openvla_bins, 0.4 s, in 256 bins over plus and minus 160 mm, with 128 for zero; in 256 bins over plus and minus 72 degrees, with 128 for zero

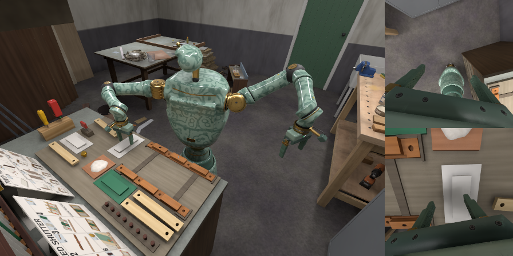R -386 74 1109, -2 81 58, -92 -25 31, 69. L 457 105 880, -2 80 60, -91 24 -35, 110. Base. Camera 827, 1 -80 -61

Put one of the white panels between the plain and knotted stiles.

113 120 154 129 141 137 160 128 128 128 128 128 128 255 128 128 128
